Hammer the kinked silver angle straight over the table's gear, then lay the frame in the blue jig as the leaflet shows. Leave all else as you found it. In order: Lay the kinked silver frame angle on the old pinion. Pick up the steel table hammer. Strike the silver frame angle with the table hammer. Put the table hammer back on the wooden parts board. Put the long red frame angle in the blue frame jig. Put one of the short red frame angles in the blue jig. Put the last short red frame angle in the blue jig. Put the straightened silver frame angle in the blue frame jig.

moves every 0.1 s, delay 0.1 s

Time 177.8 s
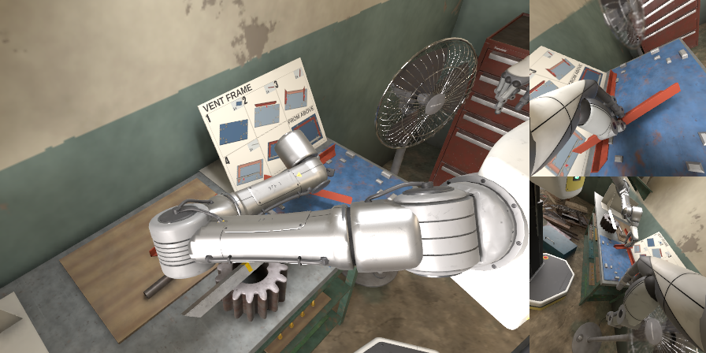C543 R667644472500600500403500477031t513518634i516583636m507547580r489544571e748580417 L531689440499600500455499411000t517456634i526443635m507442635r489453561e465626346

L474504450500523498500t501479492
L475510457500517498500t501479492
L483510471499511499500t501479491
L492505486t501479491
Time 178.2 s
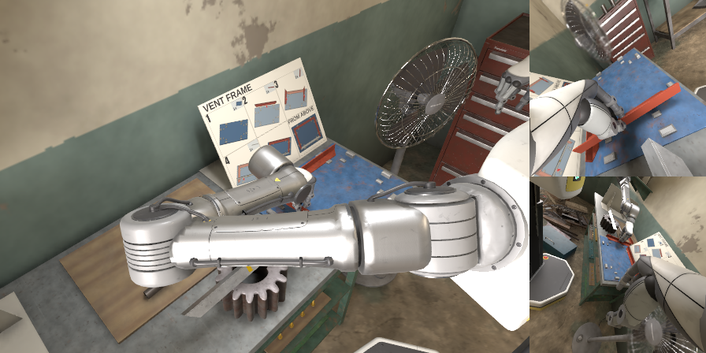C543 R667643472500600500403500477031t513518634i516583636m507547580r489544571e748580416 L523692423500600500432501427000t517456634i526443635m507442635r489453561e461614335

L497500496t501480491
Lt501480492
Lt501480492
Lt501480492
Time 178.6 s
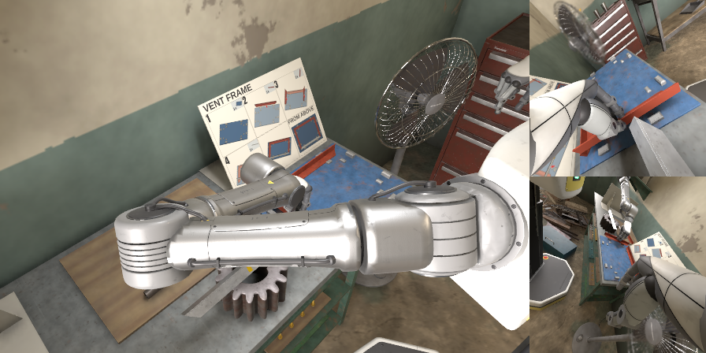C543 R667643472500600500403500477031t513518634i516583636m507547580r489544571e748580417 L521694420501600499429500430000t517456634i526443635m507442635r489453561e461612333

Lt501480492
L499500498t501480492
Lt501480492
Lt501480492
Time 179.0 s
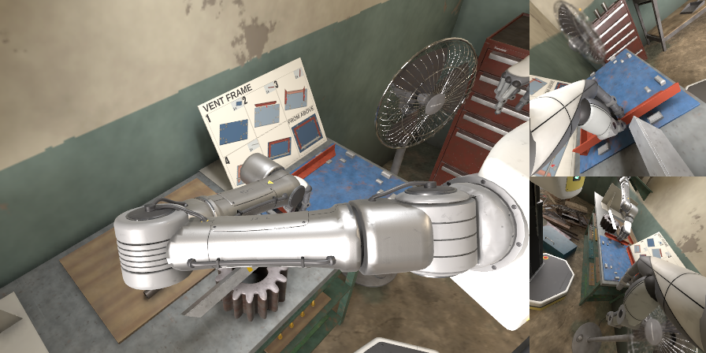C543 R667643472500600500403500477031t513518634i516583636m507547580r489544571e748580417 L521694420501600499429500430000t517456634i526443635m507442635r489453561e461612333

Lt501480492
Lt501480492
Lt501480492
L501498499501500500500t501480492
L501499500501500501500t501480492
L501503500t501480492
L501508499t501480492
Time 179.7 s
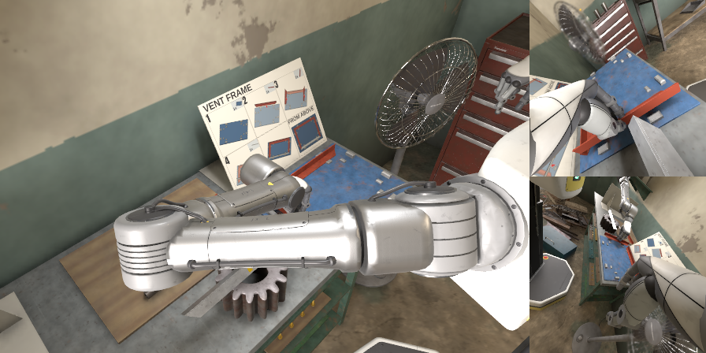C543 R667643472500600500403500477031t513518634i516583636m507547580r489544571e748580417 L521694420500600500429500430000t517456634i526443635m507442635r489453561e461612333

L501511499t501480492
L500512499t501480492
L499511498t500480492
L498510498t500480492
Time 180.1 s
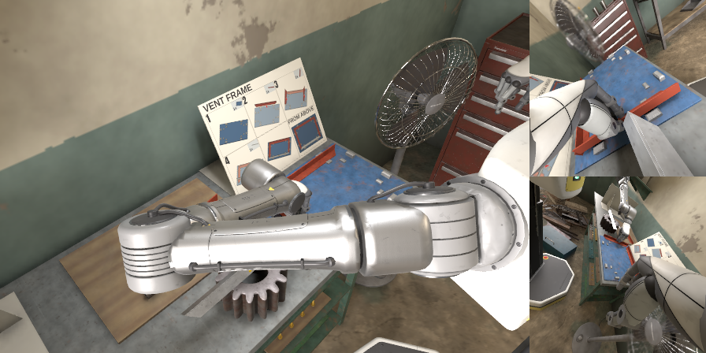C543 R667643472500600500403500477031t513518634i516583636m507547580r489544571e748580417 L521699420500600500429500430000t517456634i526443635m507442635r489453561e462616333

L496506501t500480492
L495501503t500480492
L497498503t500479491m499509495
Lt500479491
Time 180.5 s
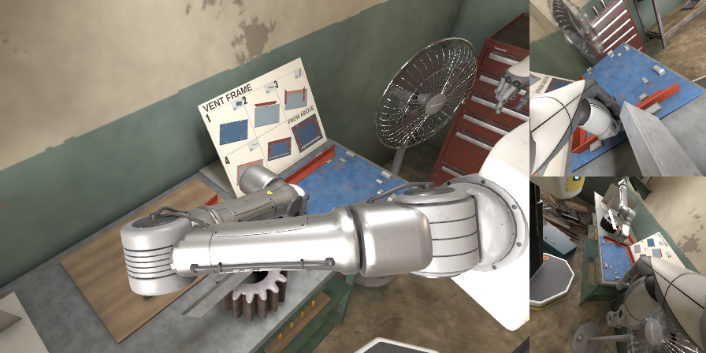C543 R667643472500600500403500477031t513518634i516583636m507547580r489544571e748580417 L520702421500600500429500430000t517457634i526443635m507443635r489453561e462617334

L500499499t500479491
Lt500479492
Lt500480492
Lt500480492
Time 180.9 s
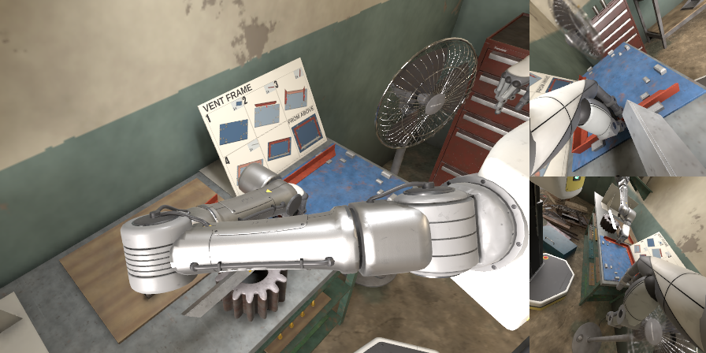C543 R667643472500600500403500477031t513518634i516583636m507547580r489544571e748580417 L519702421500600500429500430000t517457634i526443635m507443635r489453561e462617334

Lt500479491
L501499499t500479491
Lt500479492
Lt500479492
Lt500479492
Lt500479491
L500500499t500489496i498506498m500505498
L500499499t500501500i500501500m500501500
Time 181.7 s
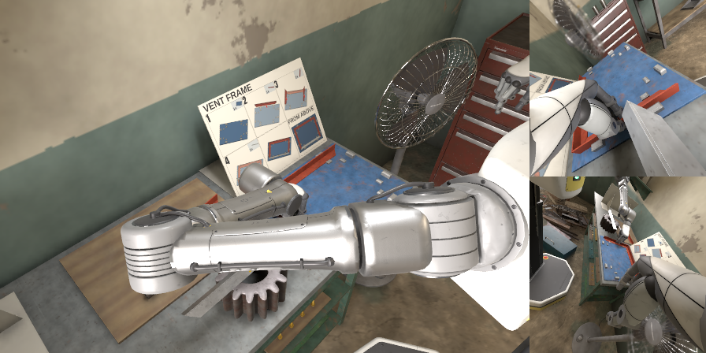C543 R667643472500600500403500477031t513518634i516583636m507547580r489544571e748580417 L519702421500600500429500430000t517457634i526443635m507443635r489453561e462617334

L500499499i500499500m500499500
L500500499
L500498499t500500499i500499500m500499500
L501494499i500499500m500499500
L501487500t499504500i500495500m500495500
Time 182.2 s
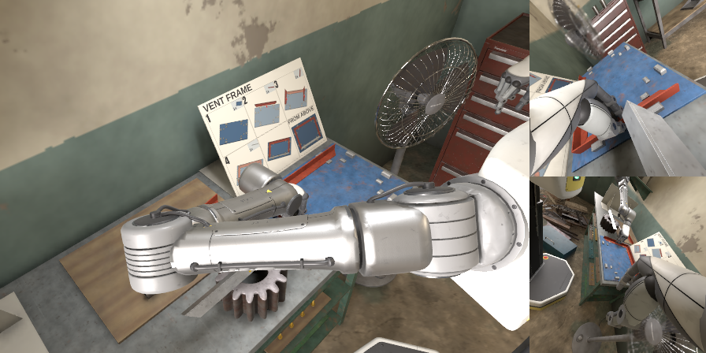C543 R667643472500600500403500477031t513518634i516583636m507547580r489544571e748580417 L519701422500600500429500430002t517459634i526441636m507441635r489453561e462617334

L501482499t499509500i500491500m500491500r500502505
L501478499t498512500i500489500m500489500r500503507
L500477499i500490500m500490500r500503507e498483500
L500482499r500501505e499486502
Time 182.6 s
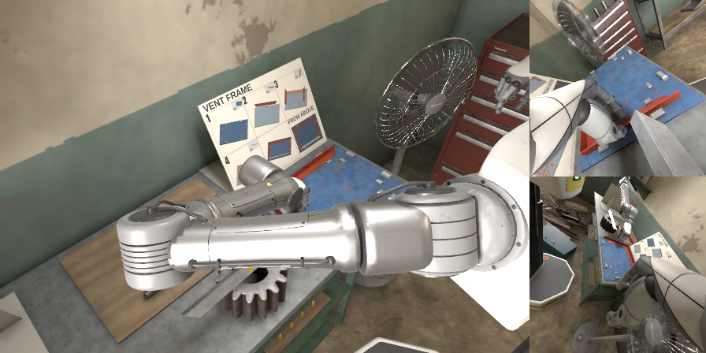C543 R667643472500600500403500477031t513518634i516583636m507547580r489544571e748580417 L520695422500600500429500430019t516468634i526433635m507432635r489456565e461613334

L500491499r500500504e499491501
hold
hold
hold
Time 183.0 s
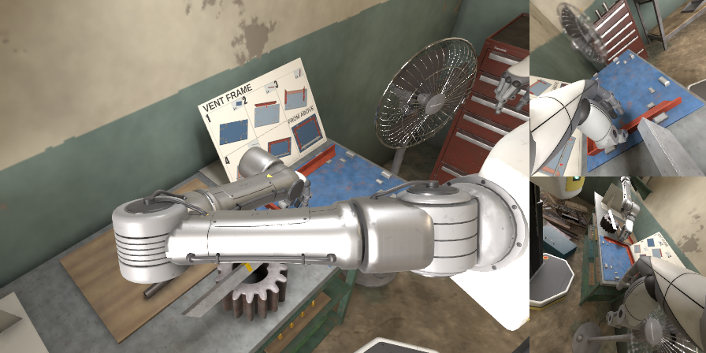C543 R667643472500600500403500477031t513518634i516583636m507547580r489544571e748580417 L520690422500600500429500430030t515472634i526427635m507426635r489457571e461609334

L496487502500495500500
L491475505500490500500
L489469507501488500500
L486471506501487500500
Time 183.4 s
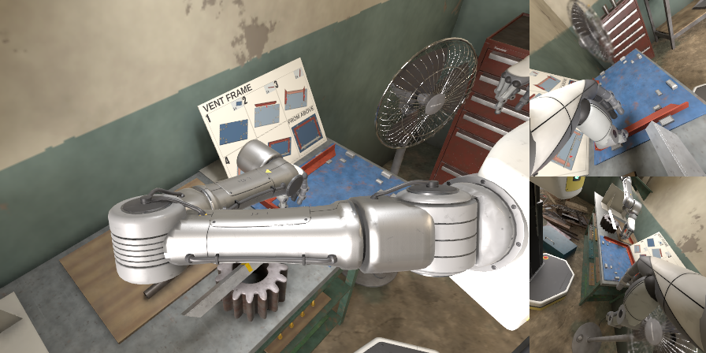C543 R667643472500600500403500477031t513518634i516583636m507547580r489544571e748580417 L517684423500600500435500424030t515472634i526427635m507426635r489457571e461607332

L473476502500480500500
L457484497500472500500
L446493492500467500500
L441499489500466500500
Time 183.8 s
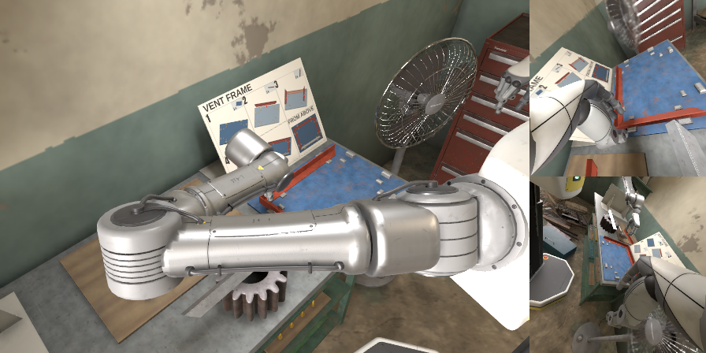C543 R667643472500600500403500477031t513518634i516583636m507547580r489544571e748580417 L501675424500600500470500405030t515472634i526427635m507426635r489457571e461602320

L439502489500465500500
L440503490500465501500
L442505492500464501500
L445507495501464501500
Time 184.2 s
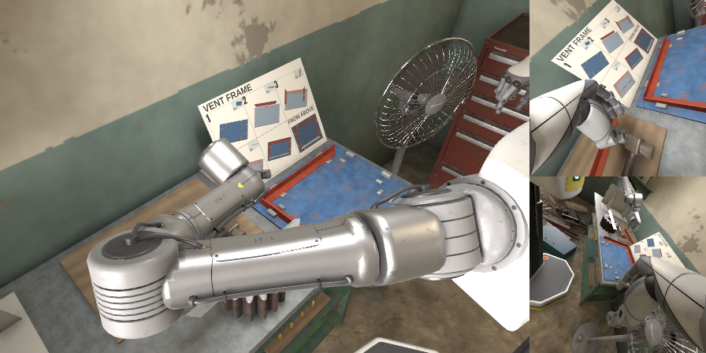C543 R667643472500600500403500477031t513518634i516583636m507547580r489544571e748580417 L479676420501600500514500401030t515472634i526427635m507426635r489457571e462601312

L448510498500465501500e499512504
Re499500502 L451513501500465501500
L454515503500466501500
L458516504500468501500
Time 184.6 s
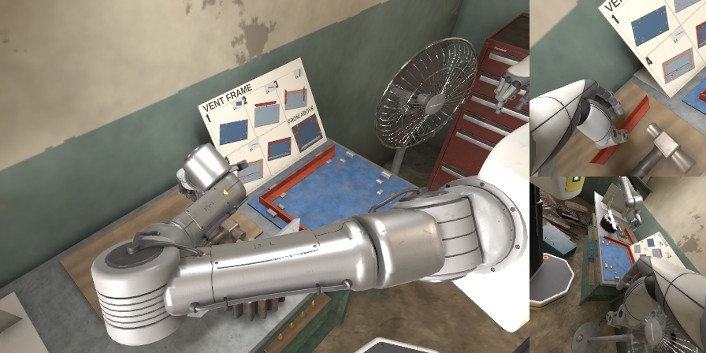C543 R667643472500600500403500477031t513518634i516583636m507547580r489544571e748580417 L455681420501600501565500424030t515472634i526426635m507426635r489457571e462608314

L472523502499477501500
L486526501500488502500
L495519500500495502500
L499507499
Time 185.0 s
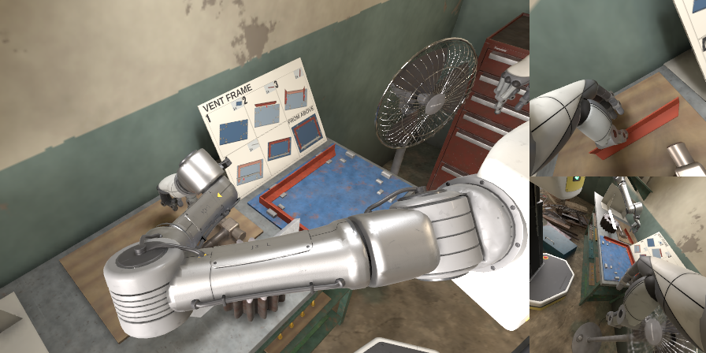C543 R667643472500600500403500477031t513518634i516583636m507547580r489544571e748580417 L446690421501600500580500440030t515472634i526426635m507426635r489457571e462615318

hold
hold
hold
hold
L501507499500501500500t501496500i499504500m500503500
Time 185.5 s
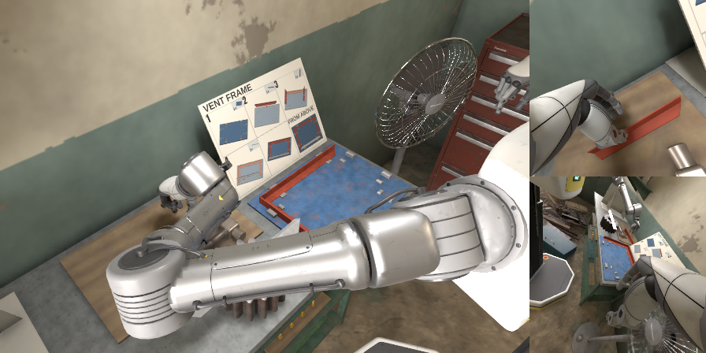C543 R667643472500600500403500477031t513518634i516583636m507547580r489544571e748580417 L446690421500600500581500441030t515472634i526426635m507426635r489457571e462616319

L501515500t501495500i499505500m500504500
L501520499499501500500t501495500i500505500m500504500
L500519499t501496500i500505500m500504500
L501517499i500505500m500504500
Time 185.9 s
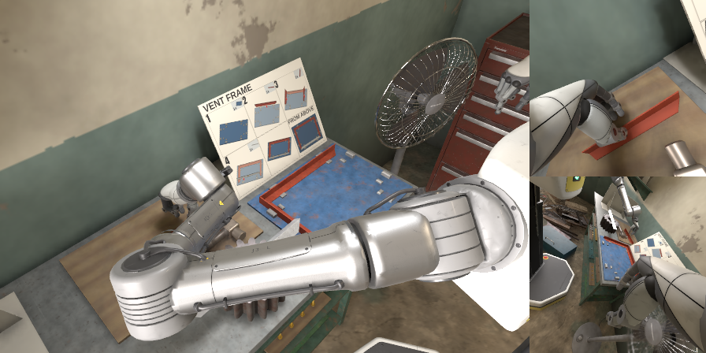C543 R667643472500600500403500477031t513518634i516583636m507547580r489544571e748580417 L447697421500600499580499440020t516467634i526432636m507430635r489457571e463621320

L501513499501500500500t500497500i500506500m500504500
L501506499t501497500i500506500m500504500
Lt501496500i500506499m500504500
L500499499t501496500i500506499m500504500
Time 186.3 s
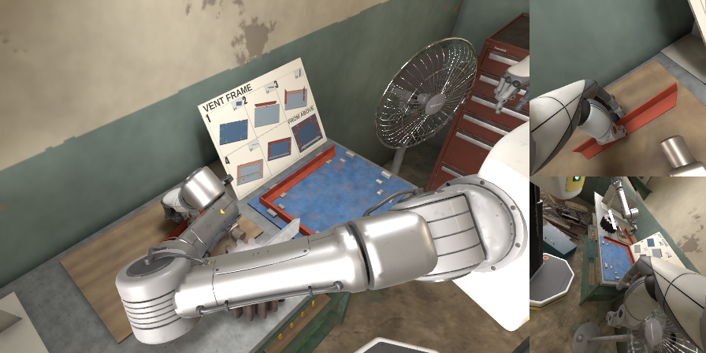C543 R667643472500600500403500477031t513518634i516583636m507547580r489544571e748580417 L447701421500600500580500440011t516464634i526438636m507435635r489457571e463623320

Li500501500m500504500
Lt501497500m500505500
Lt501497500m500505500
Lt501497500m500505500
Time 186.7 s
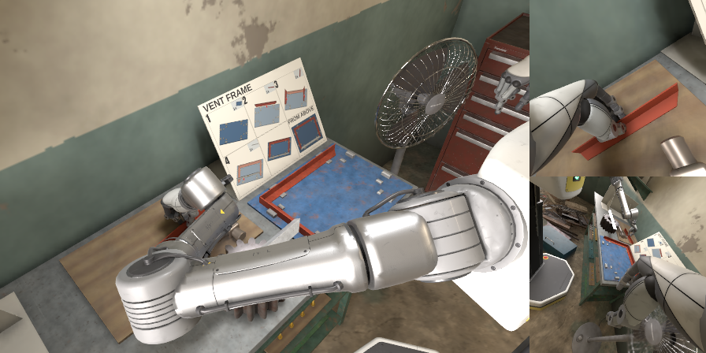C543 R667643472500600500403500477031t513518634i516583636m507547580r489544571e748580417 L447701421500600500580500440003t517460634i526441636m507440635r489457571e463623320

Lt500499500i500501500m500501500
Lt501493497i499505498m499504497r500500499
Lt501484494i498509497m499508495r500500497
Lt502479491i497511495m499511494
Lt502480492i498510496r500500497
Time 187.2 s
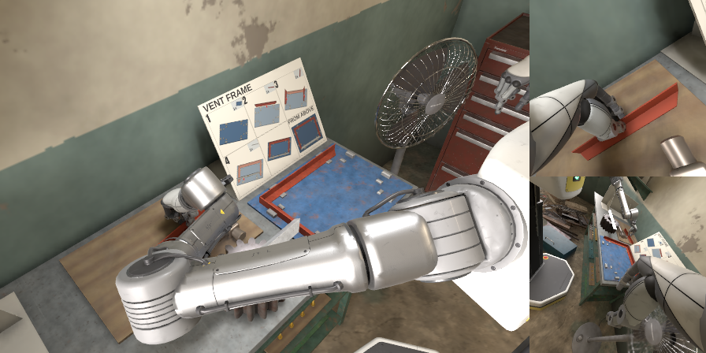C543 R667643472500600500403500477031t513518634i516583636m507547580r489544571e748580417 L447701421500600500580500440000t517457634i525443635m507443635r489456569e463624320

Lt502480492r500500497
Lt502480492r500500497
Lt502480492r500499497
L500498500t502480492r500499497
Lt502480492r500499497
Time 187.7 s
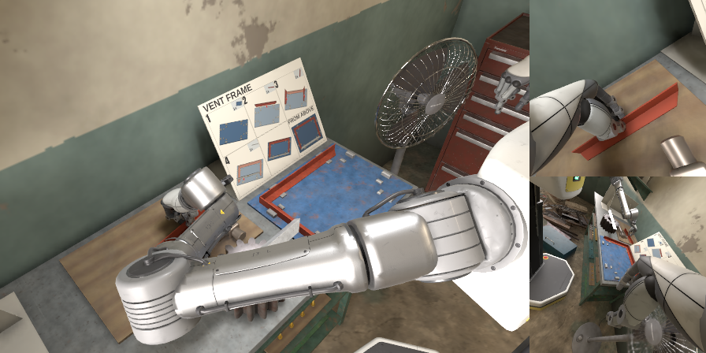C543 R667643472500600500403500477031t513518634i516583636m507547580r489544571e748580417 L447701421500600500580500440000t517457634i526443635m507443635r489456565e463624320

Lt501480492r500499497
Lt501480492
Lt501480492r500499498
L501493499t501480492r500499499
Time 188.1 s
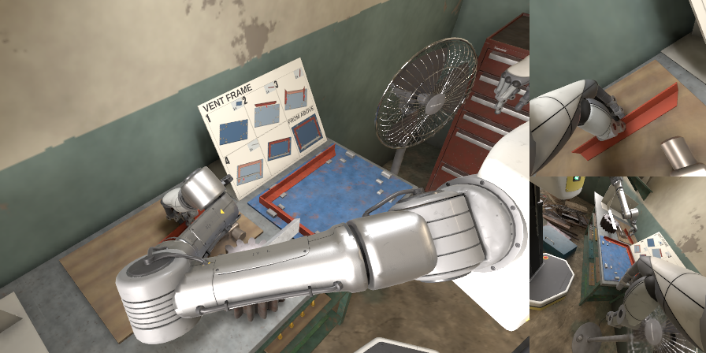C543 R667643472500600500403500477031t513518634i516583636m507547580r489544571e748580417 L447701421500600500580500440000t517457634i526443635m507443635r489455561e463624320

L501485499t501480492
L500479499t501480492
L501476498t501480492
L503473489500503500500t501480492e498477489
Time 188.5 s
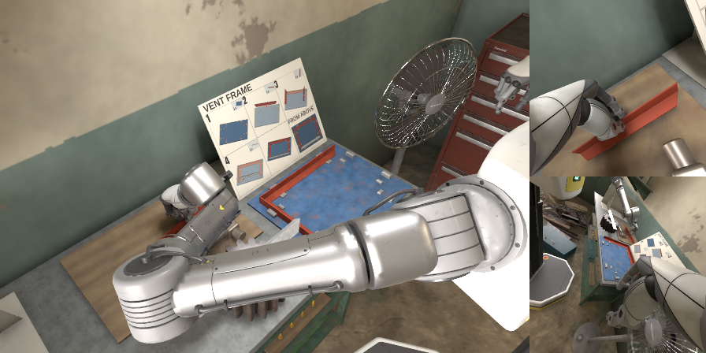C543 R667643472500600500403500477031t513518634i516583636m507547580r489544571e748580417 L447697421500600500580500440000t517457634i526443635m507443635r489454560e463621319

L507471473500508499500t501480492e500465473
L516473470500511500500t501480492
L531479481500512500500t501480492
L546487502500511499500t501480492
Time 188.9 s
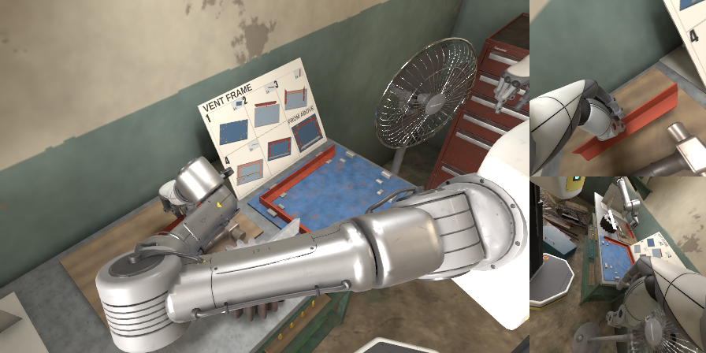C543 R667643472500600500403500477031t513518634i516583636m507547580r489544571e748580417 L450686413500600500574500433000t517457634i526443635m507443635r489454560e463609310

L557495521499509499500t501480492
L562500532499507499500t501480492e496528538
L564501535500508499500t501480492e498531545
L564500535500510500500t501480492e500530548
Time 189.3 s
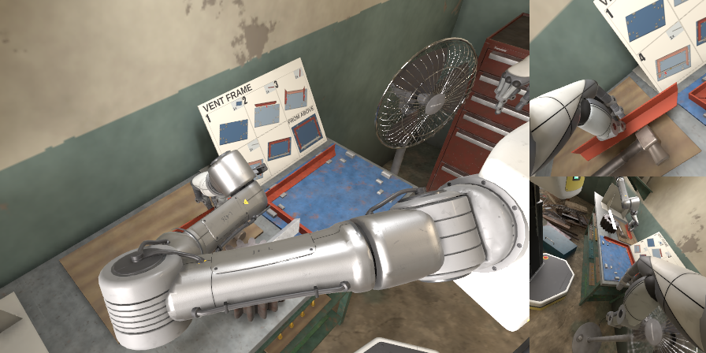C543 R667643472500600500403500477031t513518634i516583636m507547580r489544571e748580417 L471684419500600500564500424000t517457634i526443635m507443635r489454560e462614316

L565500533500512500500t501480492e503528550
L564500533501515499500t501480492e507526550
L564501534501518499500t501480492e509523549
L563503534501521499500t501480492e512520549
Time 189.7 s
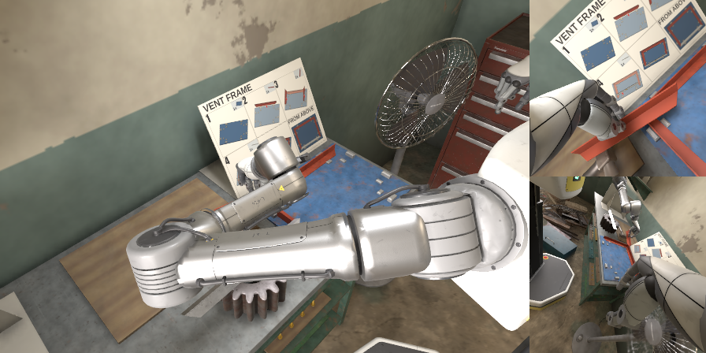C543 R667643472500600500403500477031t513518634i516583636m507547580r489544571e748580417 L501684436500600500547500412000t517457634i526443635m507443635r489454560e465628341

L563503534502524499500t501480492e513515547
L563502533502527499500t501480492e515511546
L563502532503529500500t501480492e517508546
L562502532503529499500t501480492e519505546
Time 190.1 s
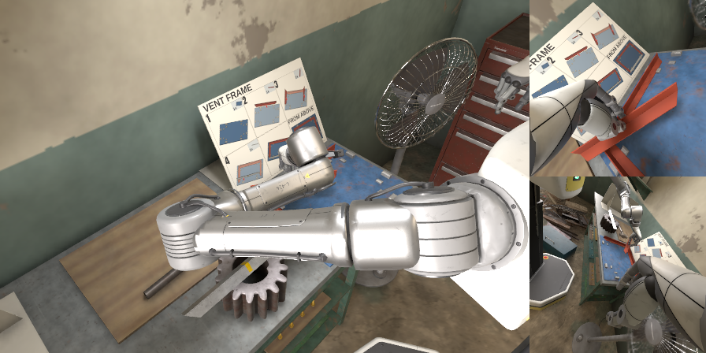C543 R667643472500600500403500477031t513518634i516583636m507547580r489544571e748580417 L528686451501600501513501401000t517457634i526443635m507443635r489454560e471633362

L562503533502530499500t501480492e521501548
L562503533502530499500t501480492e524497549
L562502533503530499500t501480492e528494549
L561502533503530498500t501480492e531490549
